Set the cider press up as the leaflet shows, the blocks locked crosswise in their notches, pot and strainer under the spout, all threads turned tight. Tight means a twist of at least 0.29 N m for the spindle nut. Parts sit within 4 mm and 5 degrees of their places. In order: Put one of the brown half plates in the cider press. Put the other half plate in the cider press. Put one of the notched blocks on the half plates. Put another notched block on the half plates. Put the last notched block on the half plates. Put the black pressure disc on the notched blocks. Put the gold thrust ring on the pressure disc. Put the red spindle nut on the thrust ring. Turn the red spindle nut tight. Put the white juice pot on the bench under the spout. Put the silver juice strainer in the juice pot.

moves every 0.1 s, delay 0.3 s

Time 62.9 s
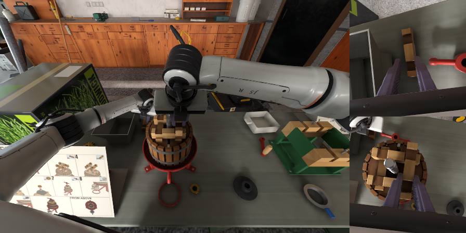C544 R500592332501592539600500498023e571534284 L450649391477591536597524501031e418574309 E515544

R500507500 L498516503
R500505500 L498518503
L499512502
hold
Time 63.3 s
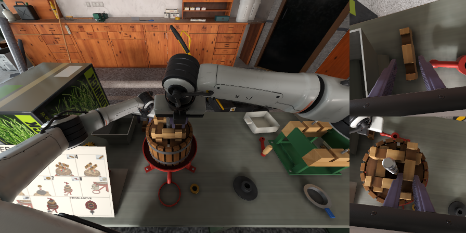C544 R500595332501592539600500497023e571536284 L449654392477591536597524501050e420575309 E515544

hold
hold
R500502500500501500510 L500500500500500500460
R500502500500501500508 L500500500500500500460
R500502500499500500500 L500500500500500500460
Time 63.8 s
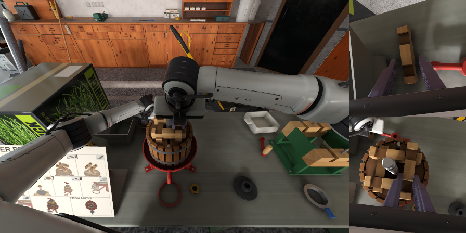C544 R500596332501592539600500498023e571536284 L449658393477591536597524501050e423577309 E515544

L500500500500500500462
hold
hold
R500498499 L500499500
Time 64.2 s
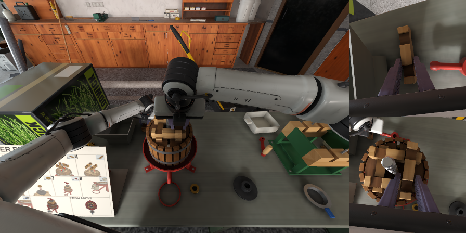C544 R500596332501592539600500497033e571537284 L449658393477591536597524501023e422577309 E515544

R500488494 L503491500
R503479488501502500500 L506480499
R514478481500505500500 L513468497500501499500
R526482476499508500500 L519462494500502499500
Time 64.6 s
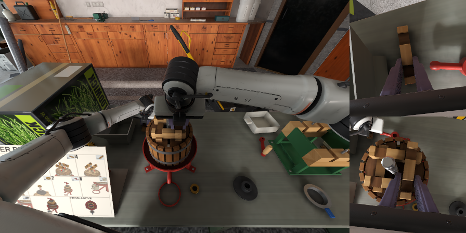C544 R500595332501592539600500497031e571537284 L449658392477591536597524501023e422577309 E515544

R537490473499511500500 L520459491499503499500
R544499473499512500500 L517457489499504498500
R547509475499513500500 L514456486500505497500
R547517478498514499500e535506483 L511456484500506497500
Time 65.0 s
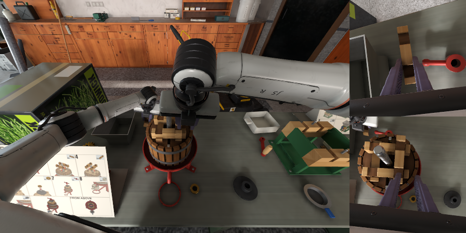C544 R508587323504592539599500488031e576532282 L456643390479591537597523498023e420573310 E515544

R546523481498515499500e533509482 L509456482499507496500
R545528482498515500500e532514480 L508456481498508495500
R543531484499515500500 L506457480498509495500
R540533486499515500500 L505457478498510495500
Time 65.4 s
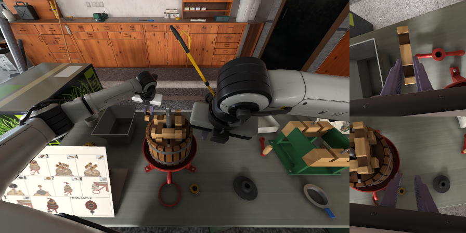C544 R528591312512592536595501468031e592533275 L461624384487591538598518490023e413567311 E515544

R538536487498516500500 L504457477498511495500
R537538488499516500500 L505458476498511494500
R535539489499515500500 L506460476498511494500
R533541490499516500500 L507463476498511495500
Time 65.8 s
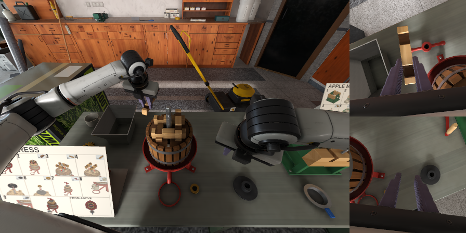C544 R546605305519593531585501447031e605540265 L464604374499593538596511476023e404561310 E515544

R531543491499516500500e511518483 L507471482498508496500
R529544492499515500500e508517485 L505480489498506497500
R526544494500515500500e505519487 L503490495
R522544495500514501500e503519489
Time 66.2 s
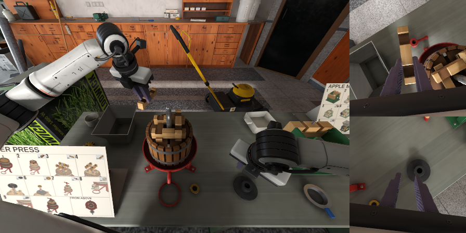C544 R562624300525594524569500428031e613550256 L466587364512593535592503460023e398555308 E515544

R514537498500510501500 L501500500
R507526500500506500500
R502513500
R500504500
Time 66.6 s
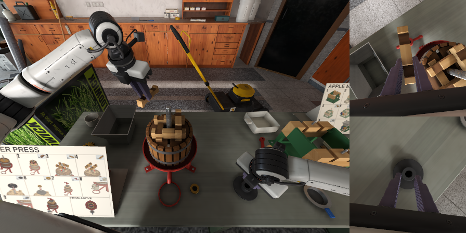C544 R572643298529594517552500415031e616558250 L467584362515593533590500457023e397553308 E515544

hold
hold
R501504500500500500535
R502508501
R502509501
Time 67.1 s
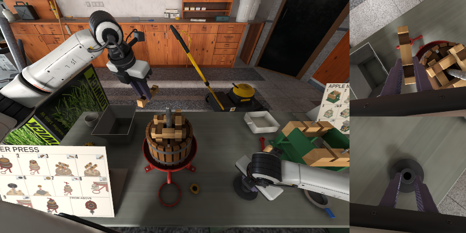C544 R573648298530594517549500413031e615561250 L467583362515593533590500457023e397553308 E515544

R502509500
R502510500
R502512501
R502516502
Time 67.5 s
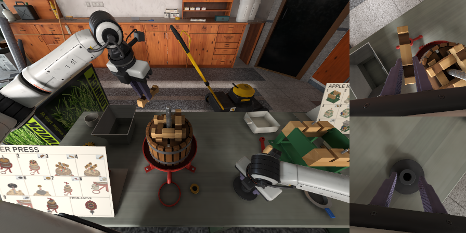C544 R574651298530594516549500413061e614563250 L467584362515593533590500457023e397553308 E515544

R502519501
R502512500
R501504500
hold
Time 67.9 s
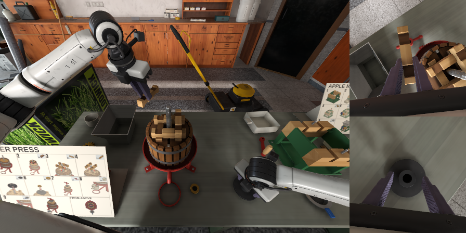C544 R575655298530594516549500413066e614565249 L467584362515593533590500457023e397553308 E515544

hold
R500499500500500500460
R500499500500500500460
R500500500500500500460
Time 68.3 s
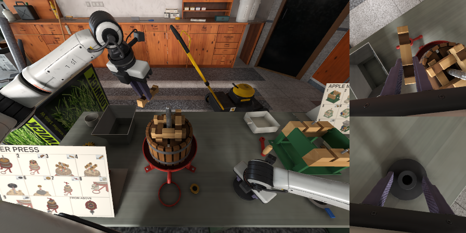C544 R576660299530594516549500413066e613567249 L467584362515593533590500457023e397553308 E515544

R500500500500500500460
R500500500500500500490
R500500500500500500490
R500499500500500500490 L500500498
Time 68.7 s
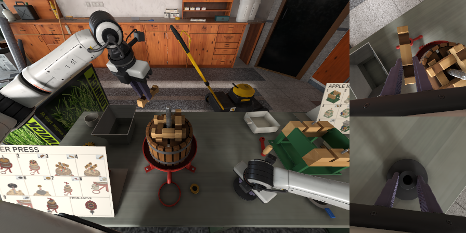C544 R576660299530594517549500413040e613567249 L467584362515593533590500457023e397553308 E515544

R499489501500497500500e502492501 L503499489500497500500
R496477503500494500500e504485502 L505498478500494500500
R491466507500489500500 L505493466500490500500e498494500
R486461509500484500500 L505491457500487500500e495482500
R484459510500482500500 L509493455499486500500e499475503
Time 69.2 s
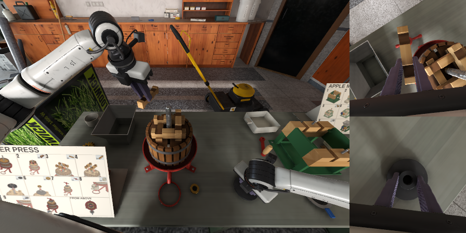C544 R575657299529594517552500415040e613566249 L468583358514593533592500460023e397554307 E515544

R484461509500481500500 L515497457499485500500e509472508
R484463508501481500500 L522506467499485500500e521477513
R484463509501482500500e502488500 L527513477499487500500e528481514
R483463508500482500500e499482504 L521519488499490500500e522487510
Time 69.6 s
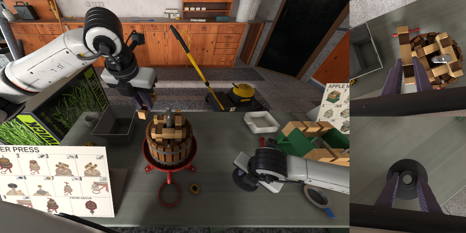C544 R569641303524594523571500430040e616557251 L472581341508593536598500479023e396547308 E515544

R483464508500481500500e499478505 L510519496500493500500e510492505
R482463508501481500500e499479503 L503512499500497499500
R482464507501482500500e500481502 L501503499500499499500
R482464507501482500500
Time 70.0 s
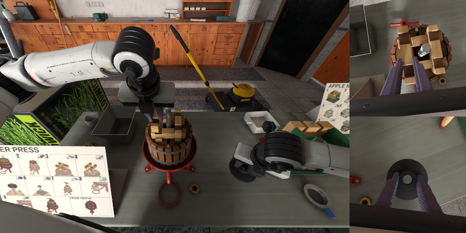C544 R562625306516594529588500453040e616549251 L481587332500593536600501497023e406539313 E515544

R482463507500481500500
R482463507500481500500
R481463507501482500500
R480462507501482500500
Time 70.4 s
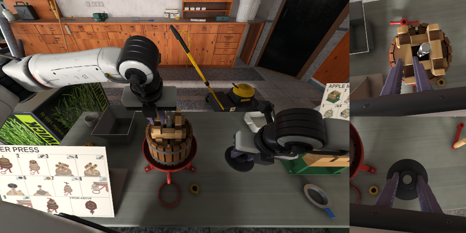C544 R554609309507594533598500480040e616541252 L481589332500593536600500499023e407538313 E515544

R480461507500482500500
R480460507500482500500e491480507
R479460508501481500500
R478458509501481500500
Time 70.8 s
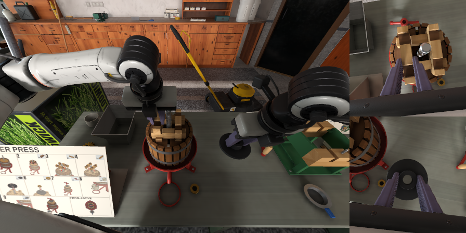C544 R546593313497594533600500509040e614534254 L481589332500593536600500499023e407538313 E515544

R478458508501483500500
R481464507501486500500
R486473505501490501500
R494485502501495501500
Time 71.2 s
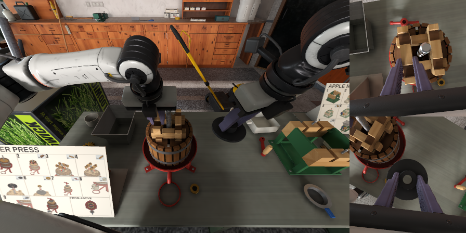C544 R536575316488594531593500537040e609526258 L481589332500593536600500499023e407538313 E515544

R498494501
R500499500500500500500
hold
L500501500
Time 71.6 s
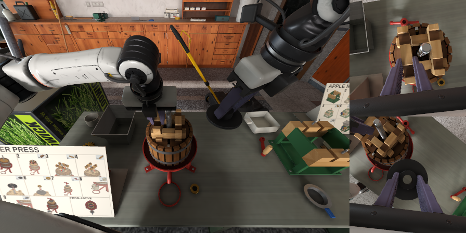C544 R531566318483594530587500549040e605522262 L481589332500593536600500499023e407538313 E515544

L500504501
L501507503500501500500
L501508503
L501509502
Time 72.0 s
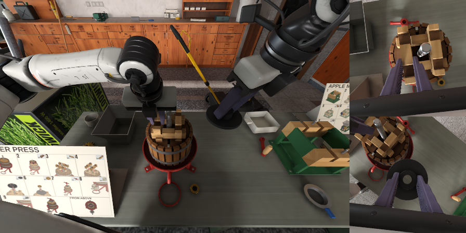C544 R531566318483594529587500549040e605522262 L481589332500593536600500499023e407538313 E515544

L500509501
L500509500
L500507500
L500505499
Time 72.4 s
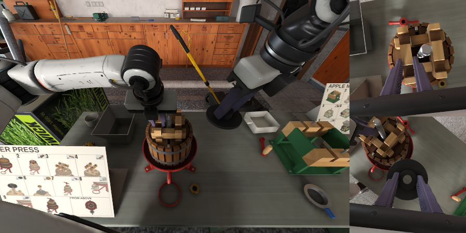C544 R531566318483594529587500549040e605522262 L482593333501593536600500498023e407540313 E515544

L500503499
hold
R500498500
hold
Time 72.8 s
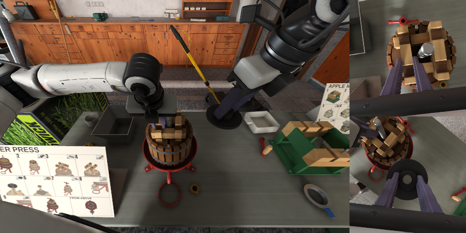C544 R531566318483594529587500549040e605522262 L482596333501593537600500498023e407542313 E515544

L500500500500500500500
hold
hold
hold
L500500500500500500510
L500500500500500500508
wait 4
L500499499
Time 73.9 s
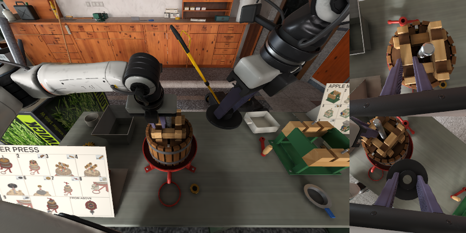C544 R531566318483594529587500549040e605522262 L482596333501593536600500498023e407542313 E515544

L500492496
L500482491
L508475489500501500500
L519472490e520474506
L524478486500501500500e525471506
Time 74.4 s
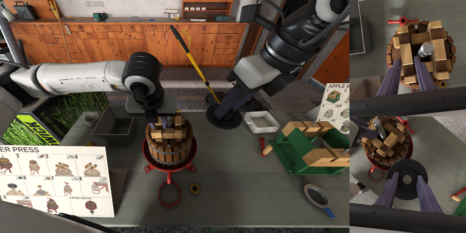C544 R531566318483594529587500549040e605522262 L482594332501593536600500498031e407541313 E515544

L524489478500502500500e525474504
L520504469500503500500e522485504
R499498500 L515517463499504500500e522497504
R491497503 L512527462499505500500
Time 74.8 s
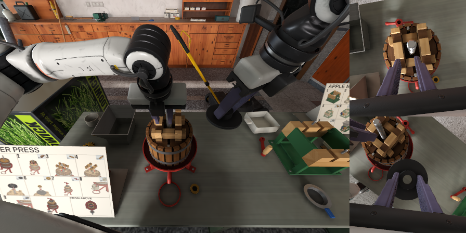C544 R531566318484594529587500549040e605522262 L489584327502593537600500496031e414532315 E515544

R481496508 L509533464499506500500
R470494514 L508538468499506500500
R462491517 L509541472499507500500
R458490519 L512543476499508500500
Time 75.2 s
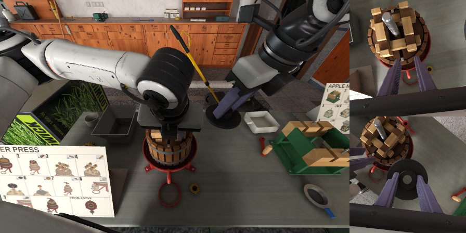C544 R530566319483594529587500549040e604521263 L496590312503593536600500491031e424529317 E515544

R457490519 L514544481499509500500
R457491519 L516545486498510500500
R457494519 L518545491498510500500
R462502517 L520545496499511499500e513522497
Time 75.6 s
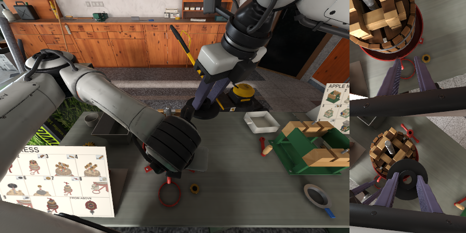C544 R514563326484594529587500549040e589518273 L500608299507594535598501480031e435539319 E515544

R470510514 L522545500499511499500
R482516509 L523543504499511500500
R492519504 L523541507499511500500
R498512501 L517534507499509500500
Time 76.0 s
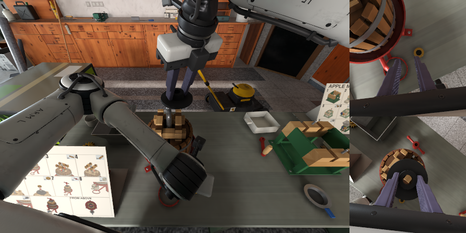C544 R496562335484594529587500549040e571516280 L508628295511594531594500465031e442551318 E515544

R500504499 L509525505499506499500
L503514503
hold
L500500500500500500500
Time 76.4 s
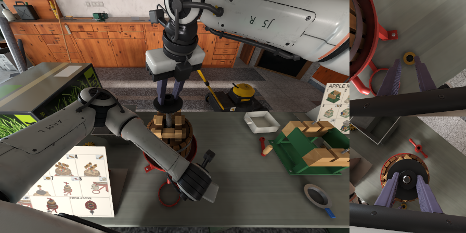C544 R491570338484594529587500549040e566519282 L517646297515595528587501451031e446559316 E515544

hold
L500500500500500500531
R500501499 L501503501e502498500
R500505499 L501507501
R500508499 L501509501
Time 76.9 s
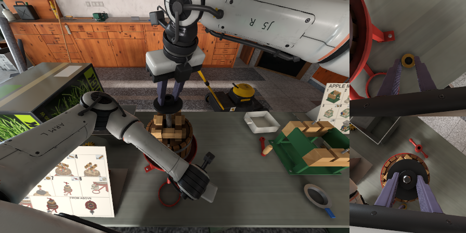C544 R491570337483594529587500549040e567519282 L518650298516595527586500449031e446561316 E515544

R500508500 L501509500
R500510500 L501510500
R500512499 L501512501
R500518499 L501515502
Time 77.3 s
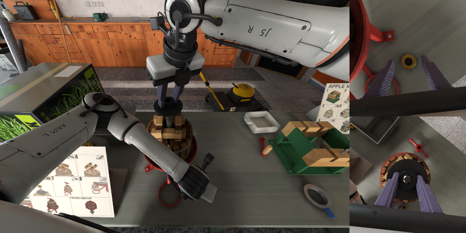C544 R491573337484594529587500549040e567521282 L518653298516595527586500449062e447562315 E515544

R500523500 L501518502
R500523499 L501513501
R501519499 L500505500
R500512499
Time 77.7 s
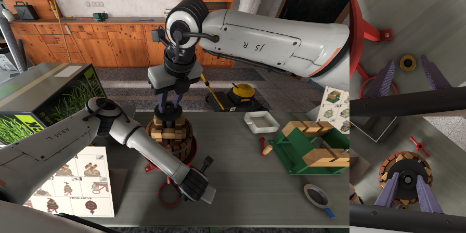C544 R491579337484594530587500549040e568524283 L519659299516595527586500449062e447566314 E515544

R500507500
R500502500
hold
hold
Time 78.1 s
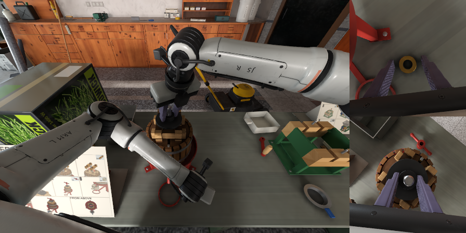C544 R491589337483594529587500549040e569529283 L519662299516595527586500449062e447568313 E515544

R500499500
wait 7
R500500500500500500516 L500500500500500500460
L500500500500500500460
L500500500500500500460
L500500500500500500460
L500500500500500500490
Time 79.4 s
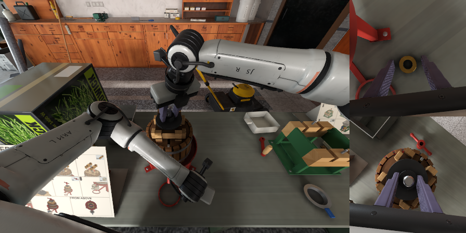C544 R491589338484594530587500549040e569529284 L519662299516595527586500449062e447568314 E515544

L500500500500500500490
R500499500 L500500500500500500490
R500492500
R500482500
R500472500
R501465500
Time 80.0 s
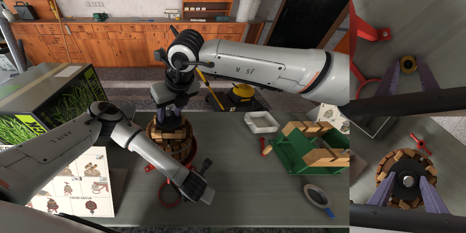C544 R491589338483594530587500549056e569529284 L519662299516595527586500449039e447568314 E515544

R509470503
R519479506
R533487509
R544494508
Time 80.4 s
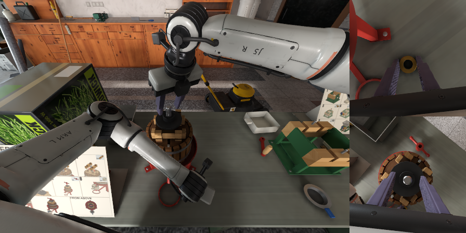C544 R491577338483594530587500549056e568523283 L519662299516595527586500449039e447568314 E515544

R549502503
R549509498 L500499500
R547516493 L500487500
R545522489 L500472500
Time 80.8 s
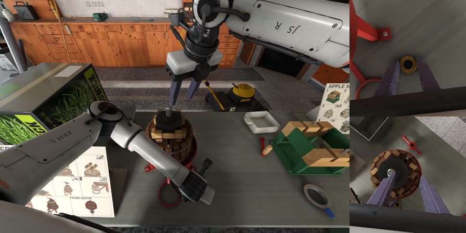C544 R504571341483594530587500549056e577522280 L519662299516595527586500449039e447568314 E515544

R541526485 L500459500
R537529482500500500500 L500450501e497471508
R535532480 L499447502e496466508
R533534479 L498447503e495467506
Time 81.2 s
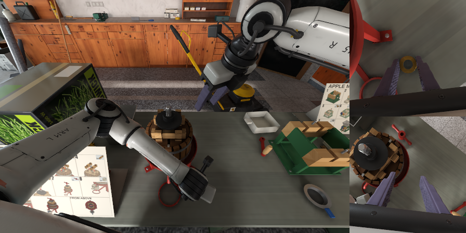C544 R525577338483594530587500549056e595527272 L519656299517595527586499449039e446565315 E515544

R531534478 L497447504e494469504
R529535477 L497448504e493468503
R528535477 L496448506
R528536477 L494448507
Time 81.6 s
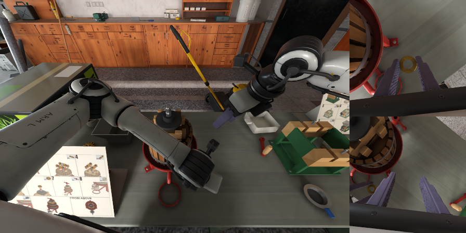C544 R541591329483594530587500549056e610535260 L519633300517595527586499449039e444551318 E515544

R527536476 L492448509
R526536475 L491449510
R527536476 L489450513
R528536476e512508466 L486452515
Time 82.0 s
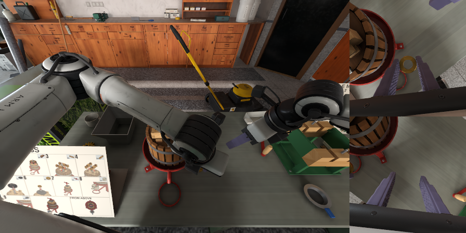C544 R554607319483594530587500549056e620543247 L517609302517595527586500449039e439537319 E515544

R528535476e510504467 L483454517
R529534477 L480455520
R528531479 L477459524
R527527482 L474464527
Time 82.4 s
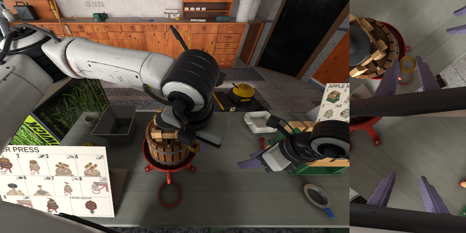C544 R566623307483594530587500549056e626548231 L511587308517595527586499449039e430526317 E515544

R521519488 L473471533
R514511493 L473480538
R507505497 L478495538
L485510535
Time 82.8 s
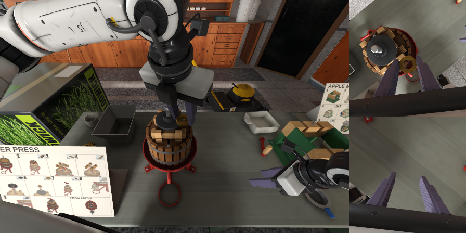C544 R578637298483594530587500549056e628550218 L501569318517595527586499449039e418520314 E515544

L493520525
L498522513
L500515505501500500500
hold
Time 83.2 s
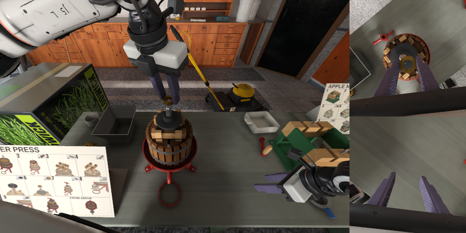C544 R582640296483594530587500549056e629550215 L492566334516595526586499449039e409523312 E515544

hold
hold
L500504500
L500508500e498500499
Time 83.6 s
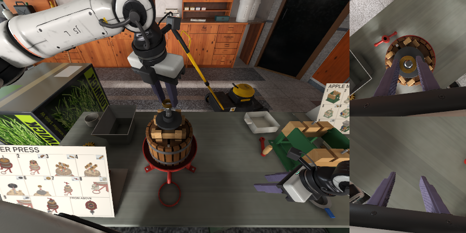C544 R582640296483594530587500549056e629550215 L492572338516595527586500449039e408527313 E515544

L500509500
L500509500
L500511500
L500513500
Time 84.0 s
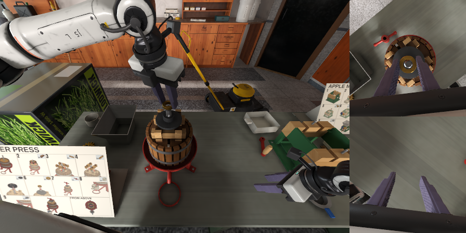C544 R582640296483594530587500549056e629550215 L492574338516595527586500449039e408527312 E515544

L500516500
L499517500
L500512500
L500507500
